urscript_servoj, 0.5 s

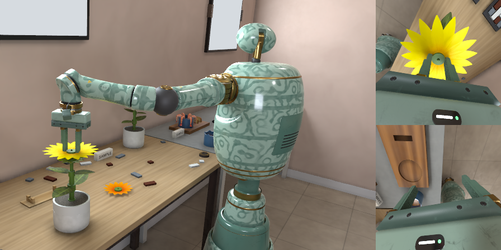R joints 64 0 67 90 69 141 108, 405 -536 986, 0 0 -100, -87 -49 0, 110. L joints 101 103 -88 62 125 -119 -51, 201 764 1084, -1 0 -100, 77 64 0, 31. Torso joints 386. Base. Camera -810 1314 1508, 65 -71 -28, -71 -70 9
servoj([1.1084, 0.0068, 1.1716, 1.5696, 1.2001, 2.4623, 1.8839]) # right
rq_move(0) # right
servoj([1.7711, 1.8053, -1.5393, 1.0897, 2.1788, -2.0823, -0.8935]) # left
rq_move(184) # left
set_torso([0.386])
set_base([0.000, 0.000, 0.0000])

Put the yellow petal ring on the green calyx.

servoj([1.1157, 0.0060, 1.1733, 1.5725, 1.1911, 2.4643, 1.8775]) # right
servoj([1.8134, 1.8129, -1.5985, 1.0894, 2.1675, -2.0438, -0.9200]) # left
rq_move(198) # left
set_torso([0.384])
set_base([0.000, 0.000, 0.0001])
